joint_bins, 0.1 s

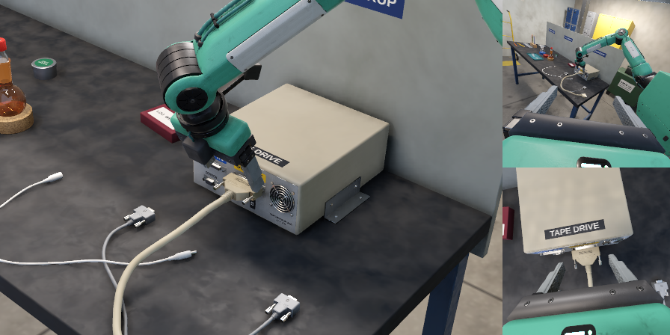R joints -37 133 -4 89 115 -69 141, 484 -650 904, -31 -31 -90, -71 70 0, 86. L joints 54 24 -15 97 -65 85 -29, 573 104 1157, -15 -98 -16, -98 13 13, 110. Torso joints 551. Camera 556 332 1549, -9 -83 -54, -100 9 2

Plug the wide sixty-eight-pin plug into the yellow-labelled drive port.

132 128 135 125 128 117 128 199 128 128 128 128 128 128 128 255 128
